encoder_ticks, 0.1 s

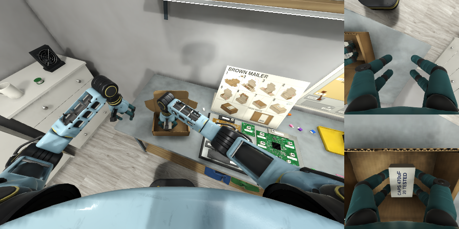R joints 42 -3 -57 62 33 -91 -40, 473 26 35, -1 0 -100, 1 100 0, 41, tips 19 -28 130, 19 29 131, -19 29 131, -19 -29 131. L joints 30 43 -33 109 50 -104 -52, 463 246 153, 9 0 -100, 0 100 0, 37, tips 18 27 131, 19 -27 131, -19 -27 131, -19 27 131. Torso joints 761. Base. Head 0 56. Camera 125 1 668, 55 0 -83, 0 -100 0
2530,2013,1397,2755,2424,1017,1598,41,19,-28,130,19,29,131,-19,29,131,-19,-29,131,2390,2537,1675,3289,2619,869,1453,37,18,27,131,19,-27,131,-19,-27,131,-19,27,131,761,0,0,2048,2046,2687

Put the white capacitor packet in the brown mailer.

2524,2009,1393,2735,2419,1041,1593,27,19,-7,124,19,-6,116,-19,-7,116,-19,6,117,2390,2537,1675,3289,2619,869,1453,37,18,28,131,19,-27,131,-19,-27,131,-19,27,131,761,0,0,2048,2045,2686
